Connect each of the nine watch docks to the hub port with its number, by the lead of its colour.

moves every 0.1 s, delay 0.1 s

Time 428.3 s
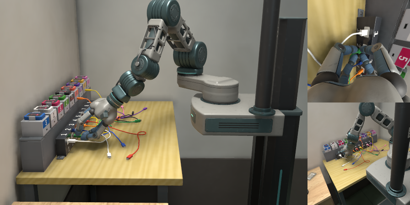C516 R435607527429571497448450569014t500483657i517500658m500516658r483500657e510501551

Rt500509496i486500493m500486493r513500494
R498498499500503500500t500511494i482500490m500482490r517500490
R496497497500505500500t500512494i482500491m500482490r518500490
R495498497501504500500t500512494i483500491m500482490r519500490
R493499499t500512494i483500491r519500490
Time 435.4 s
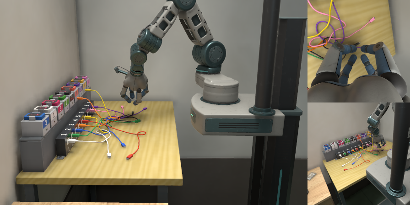C516 R477599614488587548593492536023t500479657i521500657m500521657r478500657e528488589

hold
R500501500500500500500
hold
hold
R501502503502501500500
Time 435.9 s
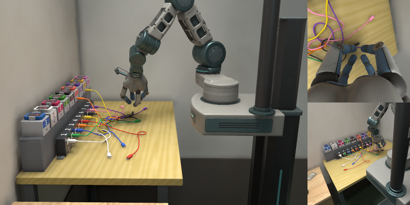C516 R477600615490587548594493533023t500479657i521500657m500521657r478500657e527489589

R501504507505502500500
R500509509509504500500
R499512509512505500500
R498513507513505499500
R498513504512505500500e477525479
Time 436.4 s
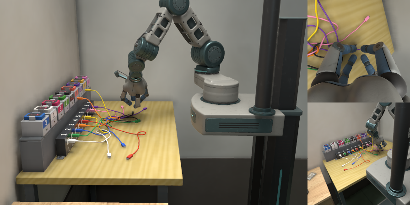C516 R477604619493579560596489526023t500479657i521500657m500521657r478500657e517495582

R499513502509504500500e486525484
R501513502506502500500e494523490
R501512501503501500500e496516494
R500510500e497511497
R499507500
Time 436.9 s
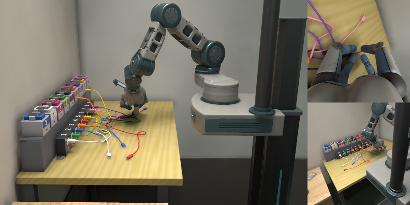C516 R477610620497571570597486519023t500479657i521500657m500521657r478500657e512506577

R500504500
hold
hold
hold
R500501500t500504500i496500500m500495500r505500500
R499502500
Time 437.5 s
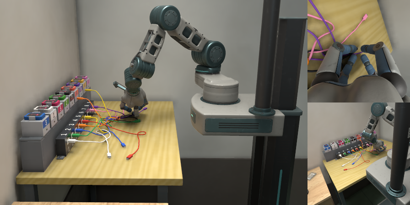C516 R477612620497571570597486519022t500479657i521500657m500521657r479500657e512506577

R499503500t500504500i496500500r505500500
Rt500504500i496500500m500495500r505500500
R500502500t500504500i496500500m500495500r505500500
R500503500t500504500i496500500m500495500r505500500
Rt500505500i496500500m500495500r505500500
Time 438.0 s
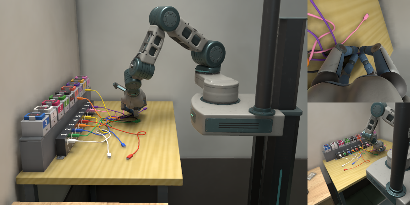C516 R477613620497571570597486519008t500485657i515500657m500513657r486500658e511507576

Rt500505500i496500500m500495500r505500500
R500500501t500506500i496500500m500495500r506500499
R500499501t500507499i495500500m500494499r507500499
R500495502t500508499i494500500m500493499r509500498
R501491502t500502498i493500499m500492498r509500498
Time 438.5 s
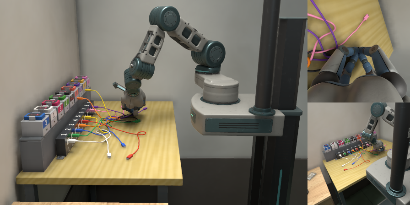C516 R477612620496572570597486519002t500489659i512500659m500510659r488500660e512506577

R501486502i492500499m500491498r510500498
R500484502t500506497i495500497m500494497r507500496
R500484504t500515493i482500489m500481489r520500488e511493506
R500485506t500524488i470500479m500469478r532500478e508494506
R501488505t500529482i462500471m500461469r540500469
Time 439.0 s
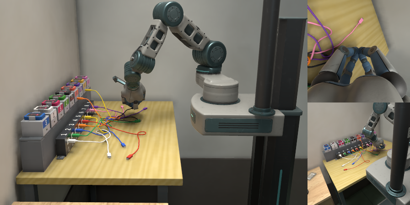C516 R477604622497572570597486519000t500489659i510500659m500509659r489500660e516502579

R500493503
R500497502t500528481
Rm500463471
hold
hold
